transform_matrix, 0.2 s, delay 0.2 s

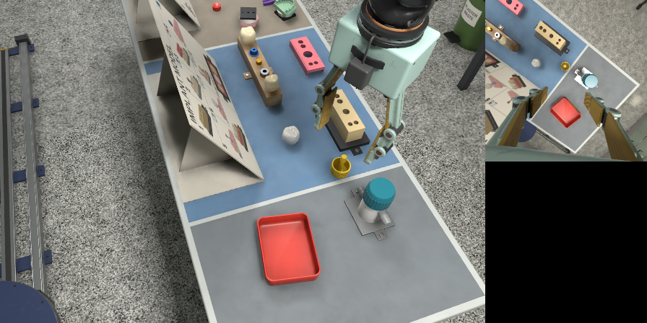R 1026 -93 238, -2 1 -100, 49 -87 -2, 99. Camera 689 -492 858, 18 53 -83, 95 -31 1
matrix: 0.870 0.492 -0.025 1.026 0.492 -0.870 0.012 -0.093 -0.015 -0.023 -1.000 0.238; gripper: 0.099

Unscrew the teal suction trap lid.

matrix: 0.988 0.153 0.001 1.088 0.153 -0.988 0.001 -0.144 0.002 -0.001 -1.000 0.163
